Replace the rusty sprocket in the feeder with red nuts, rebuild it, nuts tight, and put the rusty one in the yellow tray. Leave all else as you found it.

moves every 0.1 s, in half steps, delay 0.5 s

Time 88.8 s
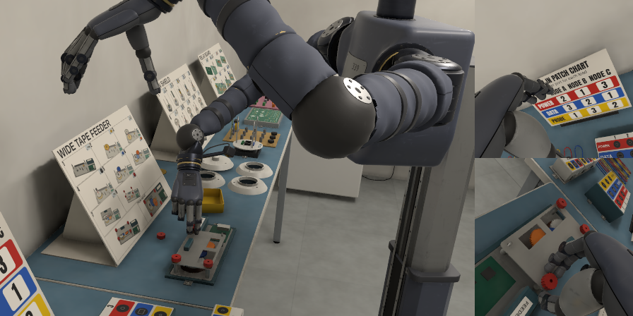C520 R483660561500600501492501400025t515527624i524567626m506567626r490541565l479539558e524582644 L458547451500600500599500511096t515512623i521394624m504394625r487393622l472396602e531541404

R500500500501598502500
R498500499501604502500
R499500498502608499500
R502500499502608499500
R501502498502608499500e527572368
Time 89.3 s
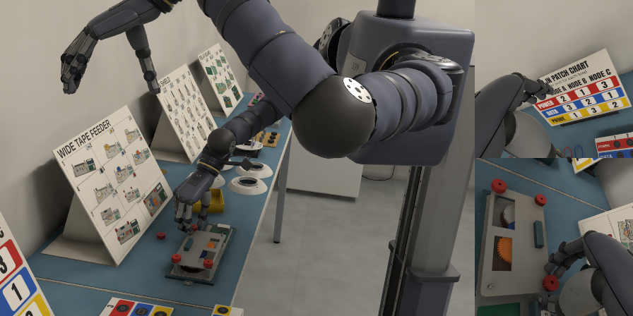C520 R483660560500600500424500435025t515527624i524567626m506567626r490540566l478539559e545599642 L458547451500600500599500511096t515512623i521394624m504394625r487393622l472396602e531541404

R501502498502608499500
R501500496501608498500e490538368
R503500495501594498500
R501500496504552499500e480508437
R501500496501516498500
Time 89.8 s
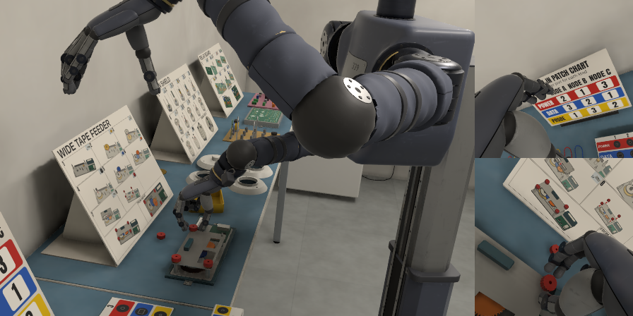C520 R483660561500600499405500530025t515527624i524567626m506567626r490540566l478539559e560621615 L458547451500600500599500511096t515512623i521394624m504394625r487393622l472396602e531541404

hold
hold
Rt500505500i500494500m500494500
R499500498500496500500
R499500498500486500500t500505500m500494500
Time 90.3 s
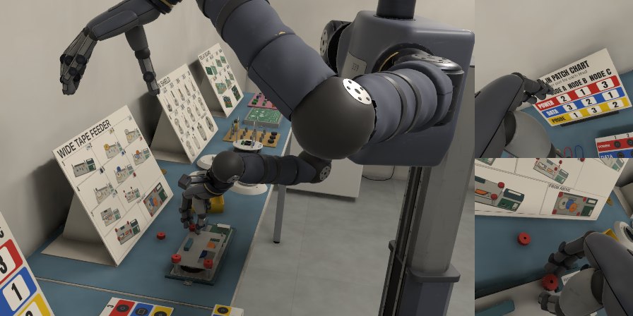C520 R483660560500600500442500581025t515527624i524567626m506567626r490540566l478539559e557627593 L457547450500600500599500511096t515512623i521394624m504394625r487393622l472396602e531541404

R502500499500474500500t500502499m500498499
R502500501500450500500t501510497i499494498m500495497r500501499l500500499
R501500502500426500500t502519493i498490496m500491495r500500497l501500497
R501500502500408500500t502520493i498489496m499490495e497464619
R501500502500396500500t502522492i498489496m499489495r500500497l501501497
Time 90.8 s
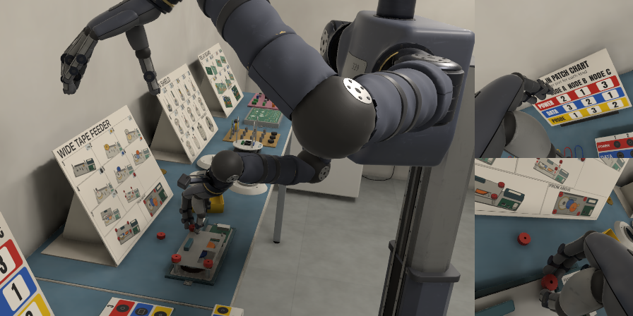C520 R483660560500600500438500579017t515530624i524562626m506562626r490540566l478539559e558626594 L458547450500600500599500511096t515512623i521394624m504394625r487393622l472396602e531541404

R501500502498392501500t503523491i498488496r500500497l501501498
R501498502498390501500m500488495l501501498e458414622
R500498500500390500500r500500497l500500498
R499500502499392498500t502521493m500489496l500500498
R499500502498402499500t502519493i498489496r500501497l500500498
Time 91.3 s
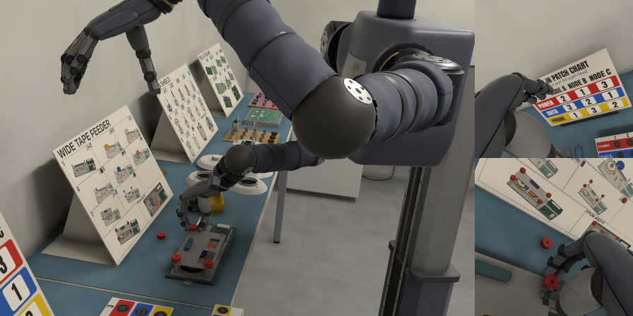C520 R483660560500600501402500518013t515533623i524560625m506561624r490540563l479539556e557619619 L458547450500600500599500511096t515512623i521394624m504394625r487393622l472396602e531541404

R499498502498414499500t501518494i498490496m500490496l500501498
R498498501498420499500t501515495i499492497m500492497r500501498e425432515
R498500501498422499500t501513496i499493498m500493497l500501499e420436502
R497500503500422500500t502513496i499494498r499501499l500501499
R497500503500418500500t502512496
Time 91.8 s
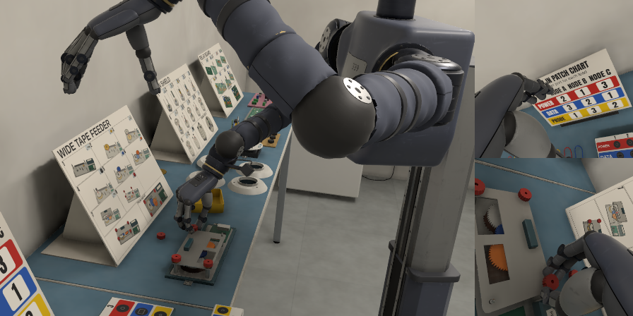C520 R483660560500600501433501426013t515533624i524560625m506561625r490540559l479540553e541596644 L458547451500600500599500511096t515512623i521394624m504394625r487393622l472396602e531541404

R498500501499408498500r500501499
R498498499499400498500t501513496r500501499
R498498499499394498500t501515495i498492497m500492496
R498500499500390500500t501517494i498491497m499491496r500501499e433504425
R499498498500390500500
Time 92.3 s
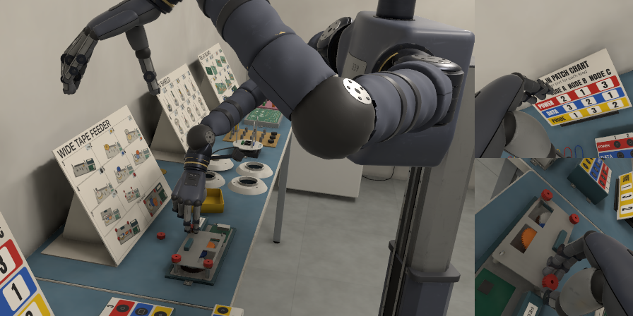C520 R483660561499600501502501400013t515532624i524560625m506561625r490542557l478542551e524584643 L458547450500600500599500511096t515512623i521394624m504394625r487393622l472396602e531541404

R499496498502390499500t502518494
R499496498502388499500i498490497m500490496
R499496498502388499500t502518494e453488428
R499496498502390501500
R499496498502408501500t501517494i498491496m500492496
